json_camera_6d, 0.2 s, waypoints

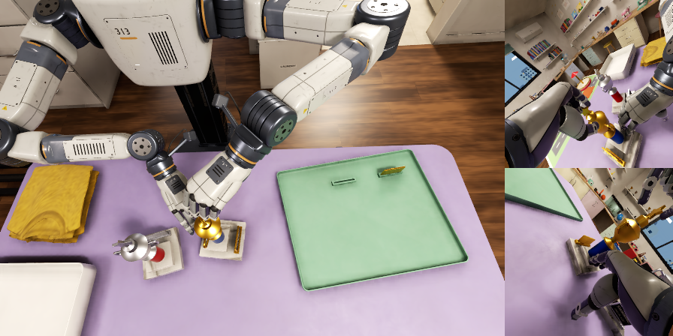R -154 120 688, 10 67 74, 64 53 -56, 96, tips 15 -12 123, 21 106 124, 4 107 125, -13 107 122, -28 104 102. L -96 76 505, -20 63 75, 72 -43 55, 22, tips 15 -23 124, 15 -74 126, 7 -44 74, -10 -40 66, -21 -39 60. Base. Camera 700, -6 -44 -89
{"right": {"position": [-0.154, 0.120, 0.688], "rotation": [0.763, -0.528, 0.373, 0.639, 0.526, -0.562], "gripper": 0.096, "thumb": [0.015, -0.012, 0.123], "index": [0.021, 0.106, 0.124], "middle": [0.004, 0.107, 0.125], "ring": [-0.013, 0.107, 0.122], "little": [-0.028, 0.104, 0.102]}, "left": {"position": [-0.096, 0.076, 0.505], "rotation": [-0.670, -0.646, 0.366, 0.716, -0.432, 0.548], "gripper": 0.022, "thumb": [0.015, -0.023, 0.124], "index": [0.015, -0.074, 0.126], "middle": [0.007, -0.044, 0.074], "ring": [-0.010, -0.040, 0.066], "little": [-0.021, -0.039, 0.060]}, "base": [0.000, 0.000, 0.000]}

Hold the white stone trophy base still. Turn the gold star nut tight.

{"right": {"position": [-0.155, 0.123, 0.694], "rotation": [0.762, -0.530, 0.372, 0.643, 0.544, -0.539], "gripper": 0.096, "thumb": [0.015, -0.012, 0.123], "index": [0.022, 0.105, 0.125], "middle": [0.005, 0.105, 0.127], "ring": [-0.013, 0.107, 0.122], "little": [-0.028, 0.104, 0.102]}, "left": {"position": [-0.076, 0.072, 0.507], "rotation": [-0.669, -0.648, 0.364, 0.717, -0.432, 0.548], "gripper": 0.020, "thumb": [0.015, -0.023, 0.124], "index": [0.015, -0.072, 0.125], "middle": [0.007, -0.044, 0.074], "ring": [-0.010, -0.040, 0.065], "little": [-0.021, -0.039, 0.060]}, "base": [0.000, 0.000, 0.000]}
